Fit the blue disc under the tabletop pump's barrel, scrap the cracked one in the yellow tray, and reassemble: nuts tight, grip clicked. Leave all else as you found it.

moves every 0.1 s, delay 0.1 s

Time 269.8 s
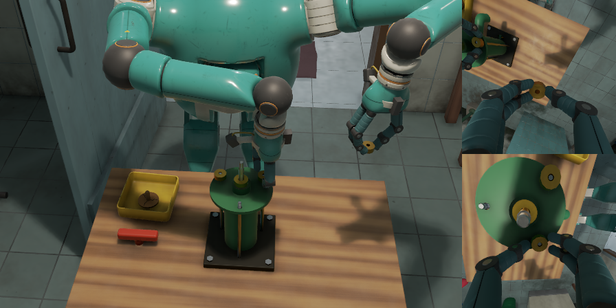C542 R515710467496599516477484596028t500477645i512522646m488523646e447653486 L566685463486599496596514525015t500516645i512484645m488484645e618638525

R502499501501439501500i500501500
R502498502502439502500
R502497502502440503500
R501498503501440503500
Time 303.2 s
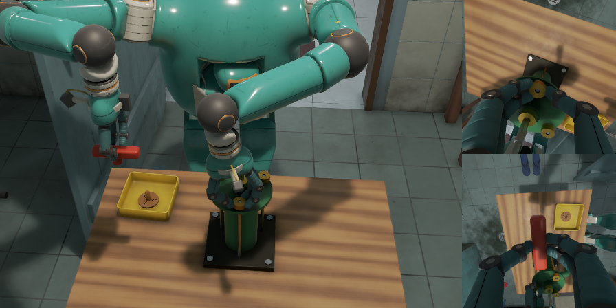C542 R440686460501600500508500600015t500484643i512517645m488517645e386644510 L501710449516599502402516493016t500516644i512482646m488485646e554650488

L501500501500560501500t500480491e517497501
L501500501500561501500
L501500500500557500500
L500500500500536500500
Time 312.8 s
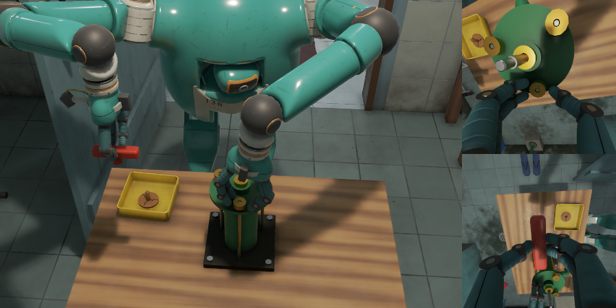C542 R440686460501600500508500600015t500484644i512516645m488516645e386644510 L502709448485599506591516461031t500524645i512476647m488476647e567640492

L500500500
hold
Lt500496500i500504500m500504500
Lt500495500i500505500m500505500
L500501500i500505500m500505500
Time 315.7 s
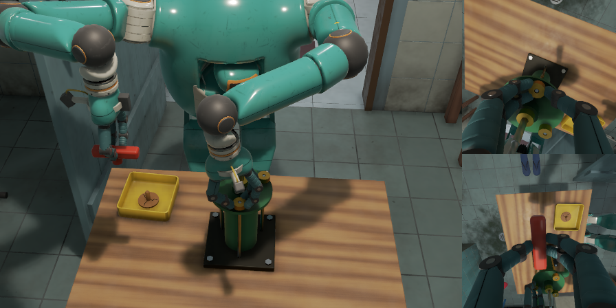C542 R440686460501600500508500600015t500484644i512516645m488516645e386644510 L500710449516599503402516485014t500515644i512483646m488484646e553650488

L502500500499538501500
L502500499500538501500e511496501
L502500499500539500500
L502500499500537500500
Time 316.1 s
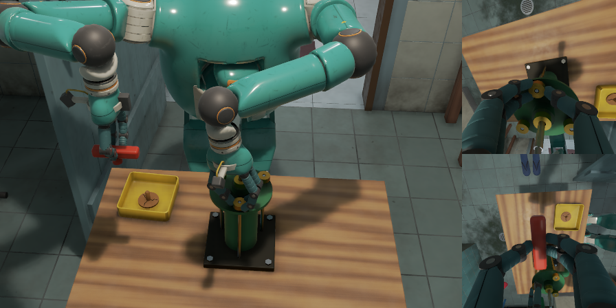C542 R440686460501600500508500600015t500484644i512516645m488516645e386644509 L501710449514599494409515538015t500515644i512483646m488484646e558649488

L501500498500529500500
L499500497500519501500t500469482i500531485m500521489
L498500496499514501500t500470483i500530485m500517491
L498500496499513501500t500472485i500530486m500514493
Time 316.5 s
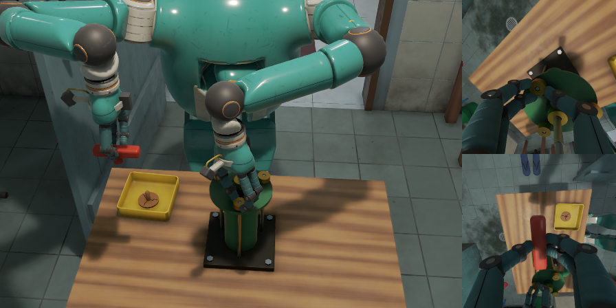C542 R440686460501600500508500600015t500484644i512516645m488516645e386644509 L502710450511599490432515572012t500515644i512482647m488491644e562649489

L497500496499514501500i500529486m500512494
L497500496499513500500t500473486m500511495
L496500496499508500500m500510495
L499501499500499500500t500474486m500509495
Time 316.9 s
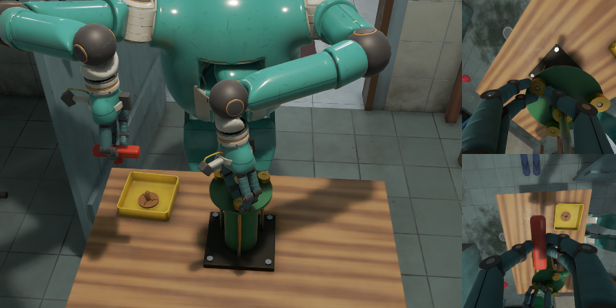C542 R440686460500600500508500600015t500484644i512516645m488516645e386644509 L502710450509599488446516583012t500515644i512481647m488492644e564650489

hold
Lm500509496
Lt500474486i500531485m500502500
hold
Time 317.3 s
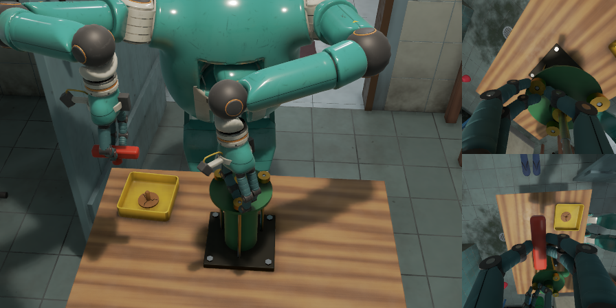C542 R440686460501600500509500600015t500484644i512516645m488516645e386644509 L502710450510599488445516582009t500515644i512480647m488497641e564649489

L500500499500500500500m500500501
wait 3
L500500500500500500500
Li500532484m500499501
hold
hold
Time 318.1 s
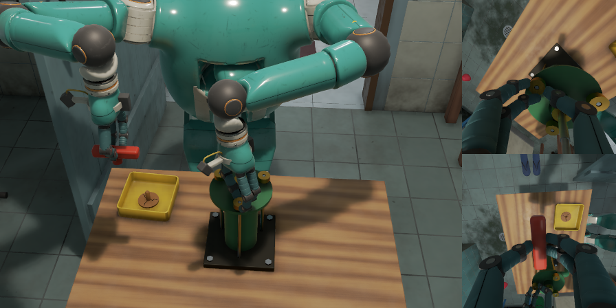C542 R440686460501600500508500600015t500484644i512516645m488516645e386644509 L502710450511599488445516582009t500514644i512480647m488496643e564649489

hold
L500500500500500500500
hold
Li500533483m500498501
hold
Lt500484493i500521491m500499500
Lt500497499i500504499m500501500
Lt500501500i500499500m500499500
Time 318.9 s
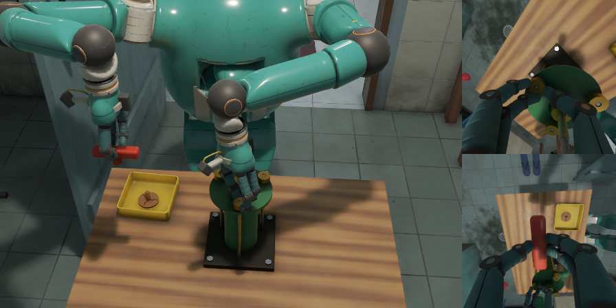C542 R440686460501600500508500600015t500484644i512516645m488516645e386644509 L502710451511599488444516581010t500514644i512479647m488496643e564649489

Lt500502500i500498500m500497500
Lt500503500i500497500m500496501
Lt500506500i500495500m500489502
Lt500508501m500481504
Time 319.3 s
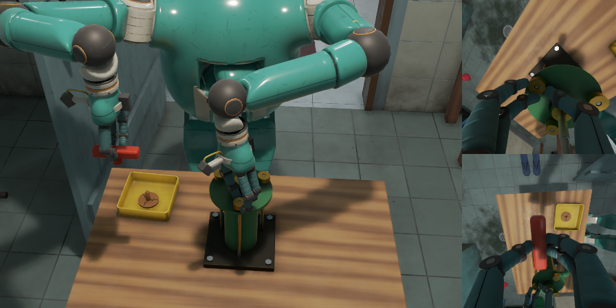C542 R440686460501600500508500600015t500484644i512516645m488516645e386644509 L502710451511599488444516582016t500518644i512476647m488495642e564649489

Lt500506501i500500499m500478504
Lt500506501i500502499m500480503
Lt500505501m500494501
Lm500502500
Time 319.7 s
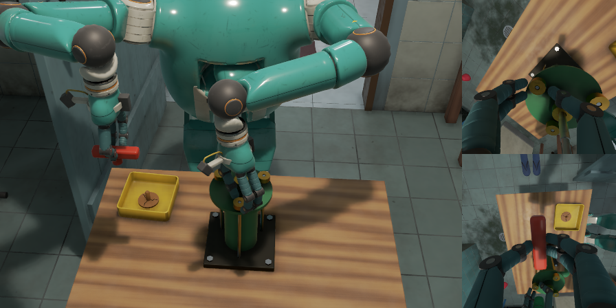C542 R440686460501600500508500600015t500484644i512516645m488516645e386644509 L502710450510599488444516582033t500523644i512475646m488472647e564649489

Lt500505502
hold
hold
L500497500500501500500
L500485499500501501500t500505501
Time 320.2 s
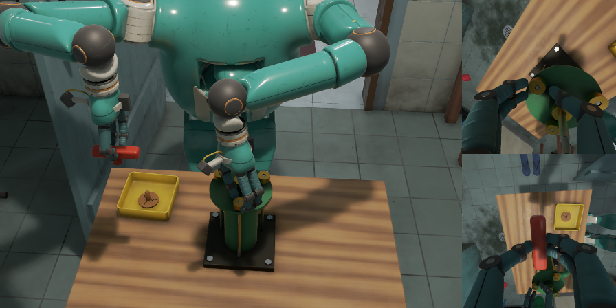C542 R440686460501600500508500600015t500484644i512516645m488516645e386644509 L502710450510599488444516582032t500524645i512475646m488475647e564649489

L499470498500498501500
L499458499500490501500t500501500
L496453504500478501500t500497499
L492455513500464501500
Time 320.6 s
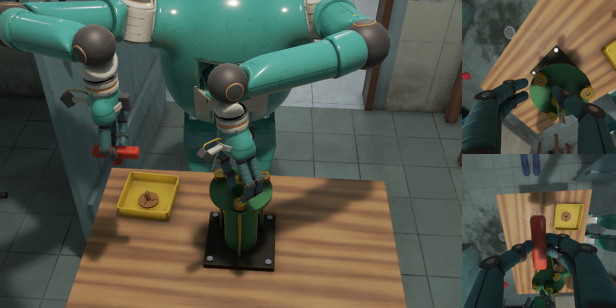C542 R440686460501600500508500600015t500484644i512516645m488516645e386644509 L502701450509599489443515581037t500529646i512475646m488475647e563644490

L485467524500455501500
L479489536500451501500e483483507
L477512538500451500500t500499500
L483533529500453498500
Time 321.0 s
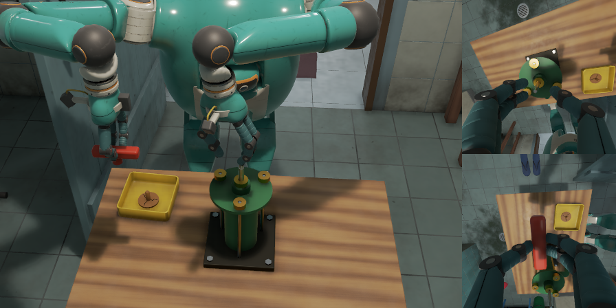C542 R440686460501600500508500600015t500484644i512516645m488516645e386644509 L496685460512599496406513530034t500526645i512475646m488475647e556636494

L490544517500461498500
L496544508500475499500
L498536504500489500500
L500527502500497500500
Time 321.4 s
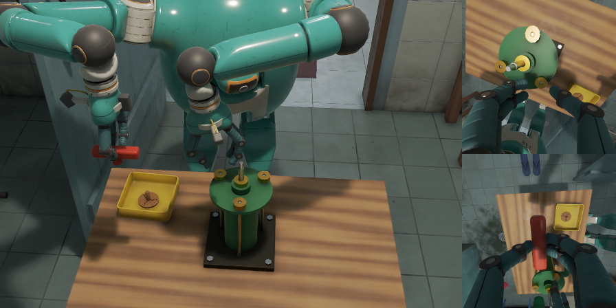C542 R440686460501600500508500600015t500484644i512516645m488516645e386645509 L491701469515599503404515476033t500525645i512475646m488475647e552640492

L500518500
hold
hold
hold
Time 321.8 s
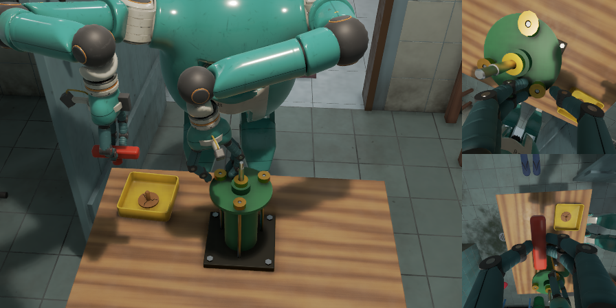C542 R440686460501600500508500600015t500484644i512516645m488516645e386645509 L491710469515599504405515474033t500525645i512475646m488475647e552644490

L500500500
Lt500498500i500502500m500502500
Lt500490500i500510500m500511500
L500501500t500492498i500506499m500506499
Lt500499500i500501500m500501500
L500501500t500501501i500504501
